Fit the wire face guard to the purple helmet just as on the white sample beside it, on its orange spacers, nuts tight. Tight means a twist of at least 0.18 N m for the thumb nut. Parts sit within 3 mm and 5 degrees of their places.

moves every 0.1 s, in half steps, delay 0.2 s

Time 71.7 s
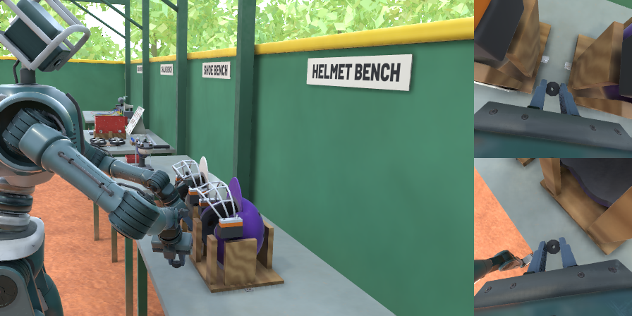C510 R459643582507582556599500488026e449575479 L461635645553582522538500408025e367585672

R512420499 L493406483500526500500
R514420499500498500500e517454491 L507420488500534500500
R514420497500496500500 L515436491500536500500
R512418497 L523446494498538500500
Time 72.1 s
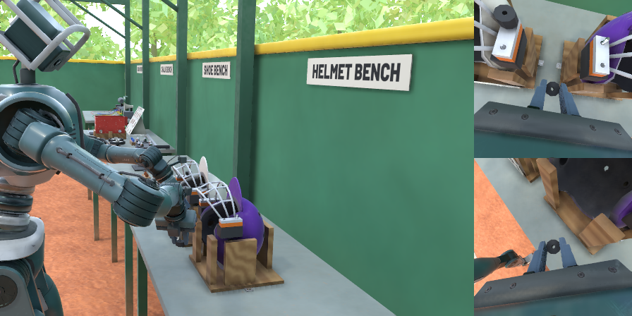C510 R462625582506582557599500490026e452567477 L458616642556582513522501402025e365577677

R512418499500498500500 L524454494498538500500
R512420499500498502500 L523460494500538500500
R514420499500496502500 L522464496500538500500
R516420499500496500500 L522470496500538500500
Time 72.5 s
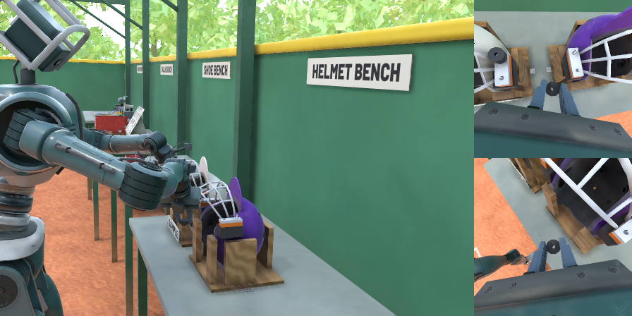C510 R465608581505582557600500491026e455559475 L463606640558582497494500400025e367571680

R518420497 L522476496500536500500
R524422496500496500500 L523480494500536500500
R532426496500494500500 L523484494500538500500
R546438495500492500500 L523488494500538500500
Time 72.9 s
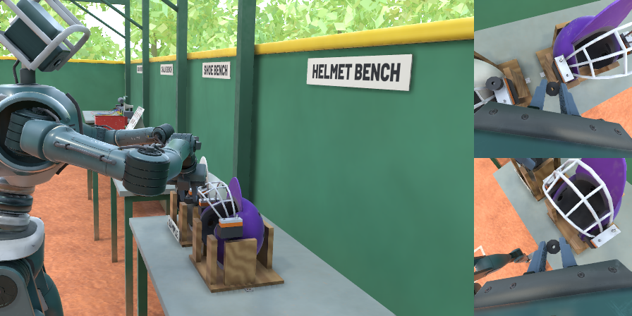C510 R469591580503582557600500494026e456551475 L468601639555582481468500405025e370567681

R559454492500490500500 L522490496500538498500
R571478489500488500500e507486515 L520494495500538500500
R577496489500486500500 L520496495500538500500
R577518489498486500500 L520498497500538500500
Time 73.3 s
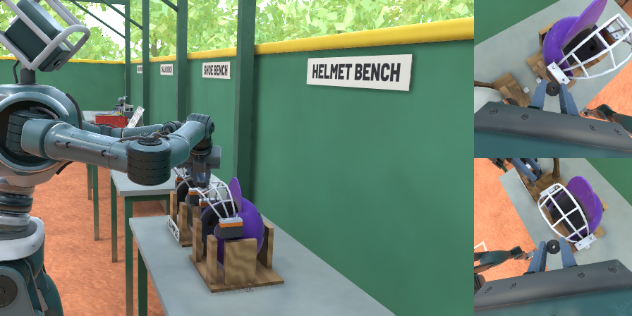C510 R480581579499582557600500501026e458547477 L472598638548581467443500418025e375566679

R573530489500488500500 L520498497502538500500
R565542490500488500500 L518500495502538500500
R557548492500490498500 L518502495500536500500
R544550495500492498500 L518506497500536500500
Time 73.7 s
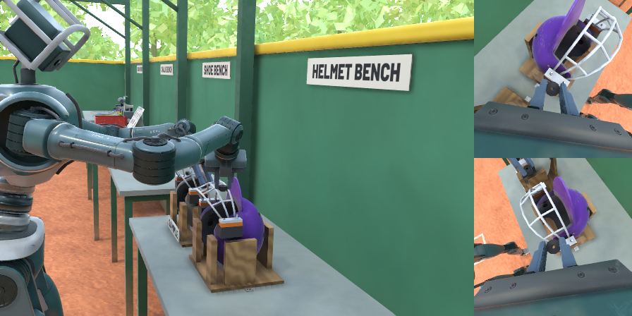C510 R495587576493582556599501511026e459550483 L476598637537582455423500437025e383565675

R534548496 L516508499500534500500
R526540496500496500500 L514512497500530500500
R520532495 L512512497500524500500
R514522497 L508510499502516500500
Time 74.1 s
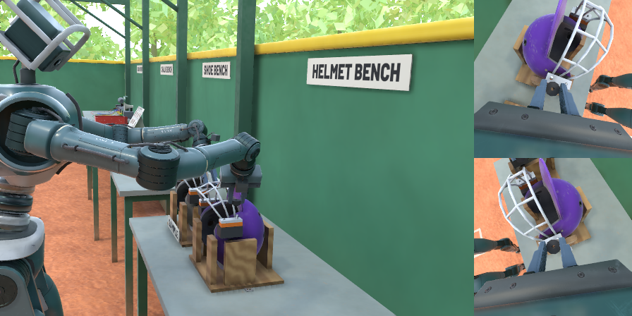C510 R503597575491582556599501516026e460554488 L480600637525581447410500457025e392564670

R508516499 L504506500502510500500
R504508500498498498500 L502504500500506500500
R504504500
R502500500500500500500
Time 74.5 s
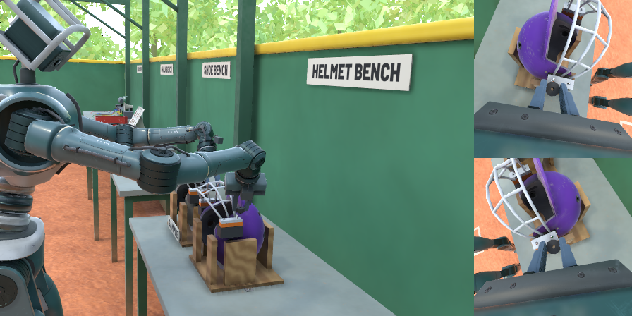C510 R505600575490583555599500517026e460555489 L481601637520582446406500466025e395564668

hold
hold
R500500500
hold
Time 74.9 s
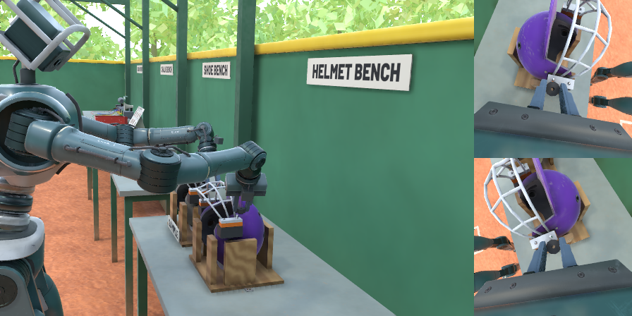C510 R506600575490583555599501517026e460555489 L481601637520581445406500466025e395564668

hold
R495500510 L503500492500502498500
R490500521500498498500 L505500484502502498500
R488502527 L508500476
R490504525 L508502476
R493508520502500500500 L507506482
R495512512 L505508488
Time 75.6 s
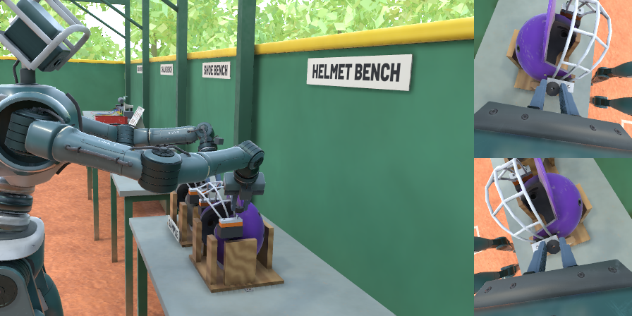C510 R504601579491583555598500517026e460555492 L482601633520582446406501467025e397564666

hold
L500502498
R500500500
hold
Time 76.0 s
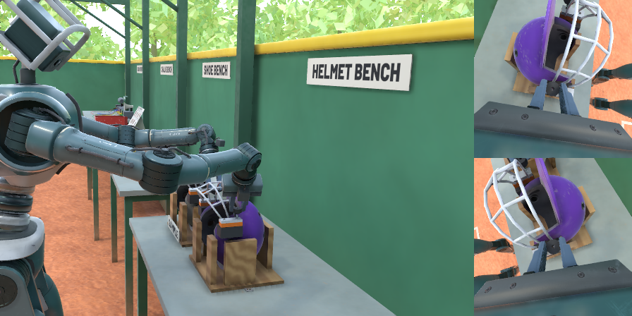C510 R503602581491582556598499517026e460556493 L483603631520582446406501467025e397565665

R500502500
R500506500 L500504500
R500508500 L498510500500498500500
R500510500 L498512500
R500512500 L500510502
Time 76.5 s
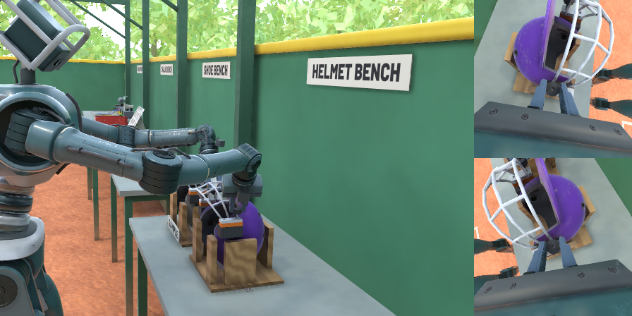C510 R503603581491582556598499517026e460557493 L483603631520582446406501466025e397565666

R500512500 L500510500
R500510500 L500512500
R500506500
R500504500
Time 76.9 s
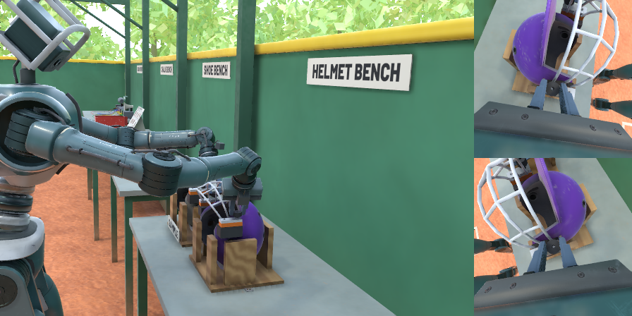C510 R503605581491582556598499517026e460558493 L483606631520582446406501466025e397566665

hold
hold
R500500500
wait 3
R500500500500500500510 L500502500502500500510
R500500500500500500508 L500502500502500500508
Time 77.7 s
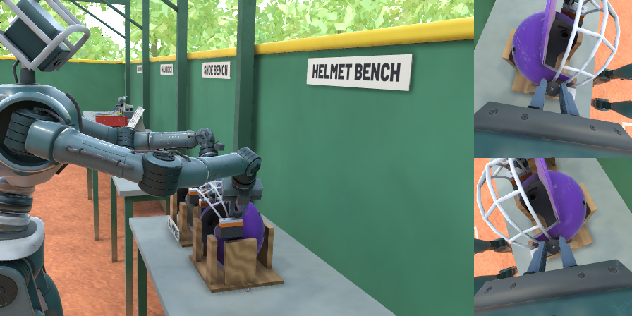C510 R503605581491582556598499517026e460558493 L483606631520582446406501466025e397566665

hold
hold
R500500500500498500500 L502498500502498500500
R500502502496492500500 L502498500506494500500
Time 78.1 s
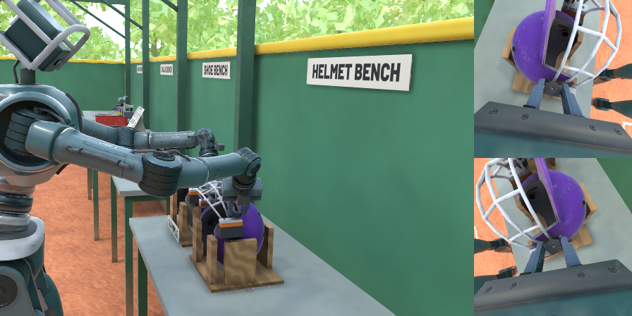C510 R503605581491582556598499517034e460558493 L483606631520582447406501466033e397566665

R500504502490486499500 L502500500510488503500
R500502500484480497500 L500500500516482507500
R498502500482474495500 L502500500519478509500
R498500500482472493500 L502498500519478511500
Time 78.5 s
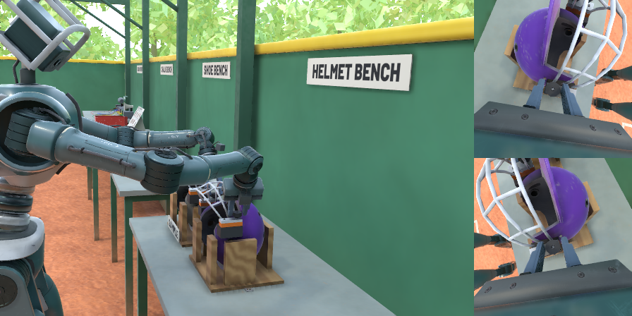C510 R503606582487586549596500527034e461556498 L483606631522586454409501458033e396565666

R498502500484474493500 L502500500519478511500
R498500500484474493500 L502500500519478511500
R498500500485474491500 L502500498517478511500
R498500500485474491500 L502500500517478513500
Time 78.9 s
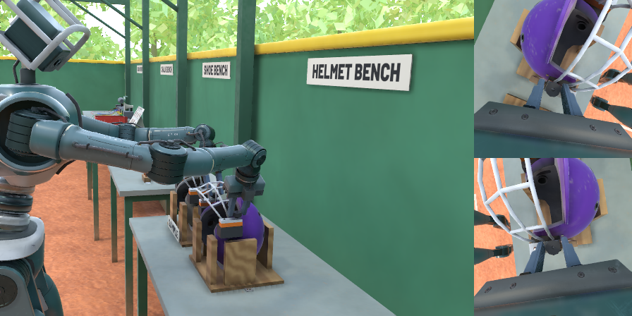C510 R502606582483592536589499545034e462553506 L483606631521593471417501444033e399562665

R498502500485474491500 L500500502517478515500
R498502500485474489500 L498500502515478515500
R500500500487474487500 L498500504515478515500
R500500498487474489500 L496500506515478515500
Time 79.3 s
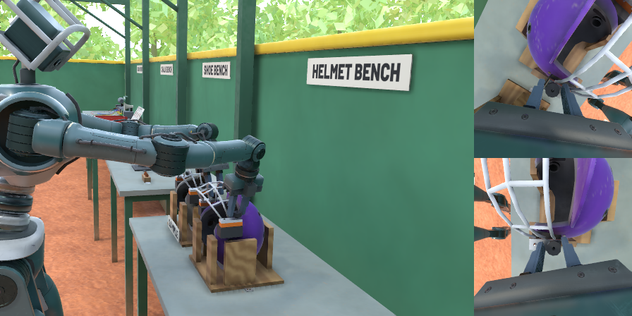C510 R502606581484596522579499561034e462550513 L483606631515598485427500432033e404559661

R502500496487474489500 L496500504515478515500
R502502496487476487500 L496502504513478517500
R502502496489474485500 L496500504509482515500
R502502496489474485500 L498500502505490508500
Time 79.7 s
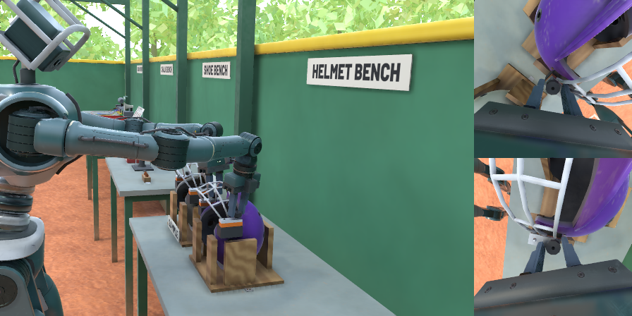C510 R502606581489599510566499575034e461548517 L483606632504600497439500421033e408556657

R504500496491474485500
R502500498491474485500
R504500498493480489500
R502500500496488494500
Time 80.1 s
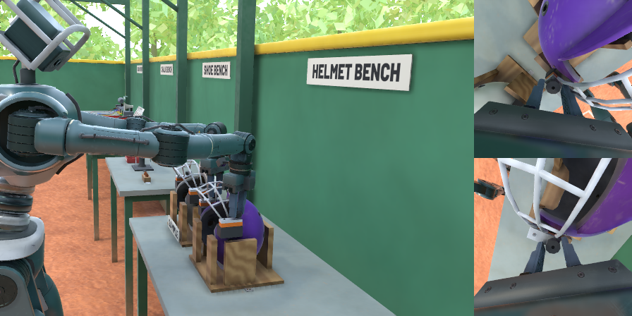C510 R503606580499600502550499586034e461546517 L482606633501600500442500418033e410555655

hold
hold
hold
hold
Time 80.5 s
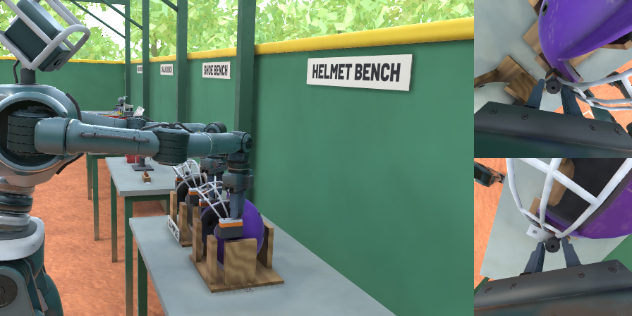C510 R503606580502600500546499589034e461546517 L482606633501600500442500418033e410555655

R500498498500514500487 L498500500500514502487
R500496498500532500500 L498500502500532502500
R500496498500566500500 L500498500502566500500
R500498500500596500500 L500498500502594500500
R500498500500610498500 L500498500500610500500
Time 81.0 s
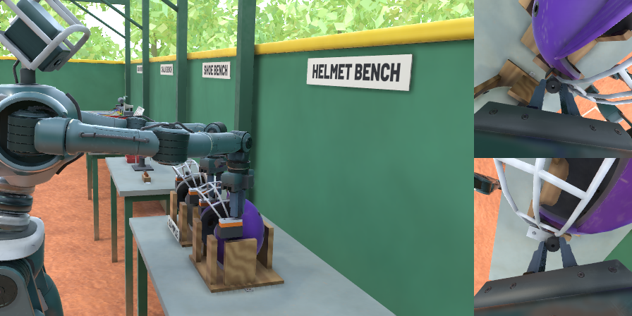C510 R503606580502600500566499575026e461546517 L482606633500600500424500435027e410554655

R498498500502614498493 L500498500500614500491
R498498500502614498504 L500498500500616500500
R500498500502608500500 L500498500500608500500
R502498500502568500500 L500498500500568500500
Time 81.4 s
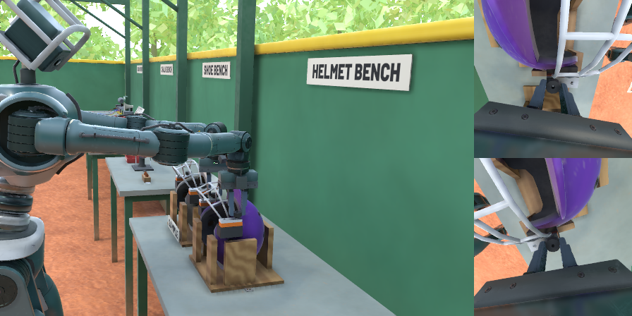C510 R503606580502600499600498504026e461546517 L482607633500600500401500510027e410553655

R500496500502526498500 L498498500500526500500
hold
hold
R500498500500500500500 L500498500
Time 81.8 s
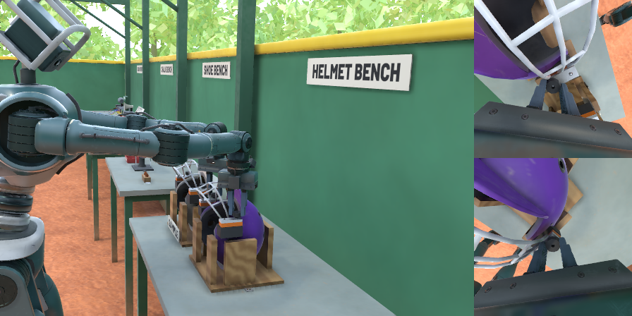C510 R503606580502600500597498474026e461546517 L482607633500600499408501539027e410552656

hold
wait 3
R500496498
L498496500
hold
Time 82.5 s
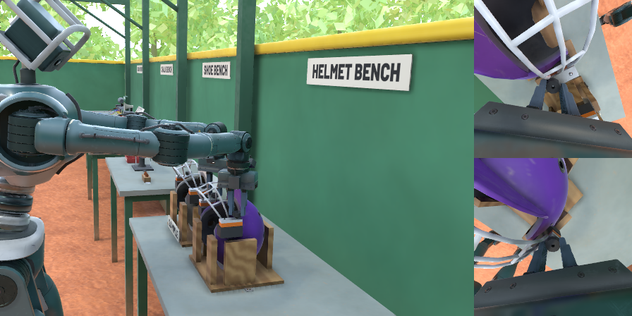C510 R503606580502600500597498474026e461546517 L482607633500600499408501539027e410552655

R498496500
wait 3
R500496500500486500510 L500496500502488500510
R500496500500468500508 L500496500502468500506
R498498500498436500500 L498498498500434500500
R498502500498404500500 L498502500498404500500
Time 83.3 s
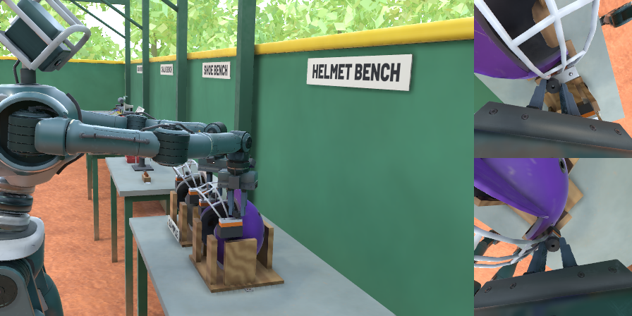C510 R503605580502600500598498481032e461546517 L482606633500600500406500533035e410552655

R500502500498388500500 L500502500498390500500
R500500498498386500500 L500500500500386500500
R500500500498386500500 L500500498500386500500e500514494
R500500500498394502500 L500500500500394500500
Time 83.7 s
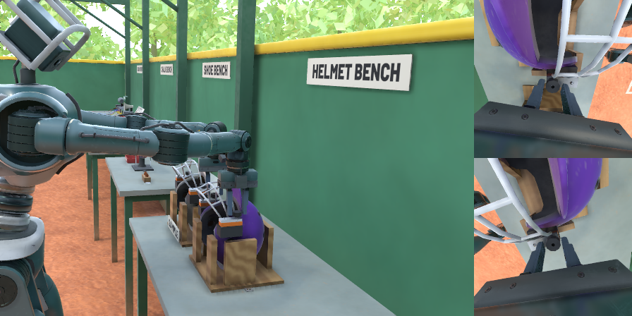C510 R503605580502600499589498546034e461545517 L482606633500600499406500467033e410553655

R500500500500432502500 L500502500500432500500
R500500500500472500500 L500500500500472500500
hold
hold
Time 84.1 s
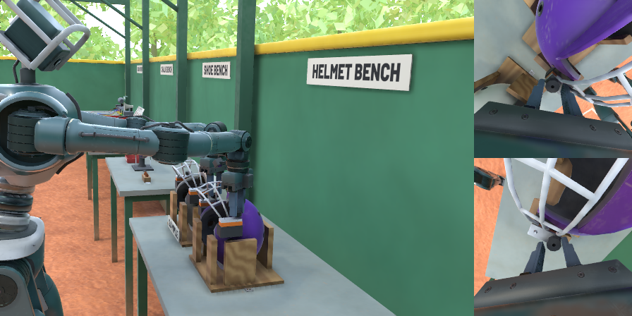C510 R503605580502600500546500589034e461545517 L482606633500600500442500419033e410555654

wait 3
L502502500
hold
R502502500
hold
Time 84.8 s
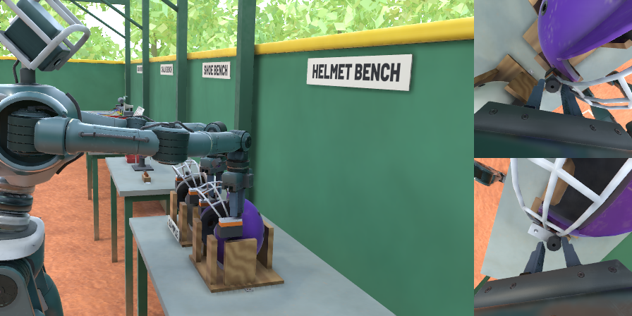C510 R503605580502600499545499589034e461545517 L482606633500600500442500418033e410555654

R500500500
R500500502500508500487 L498500502500508500489
R500498502500520500500 L498502502500520500500
R500500502500548500500 L500502502500548500500
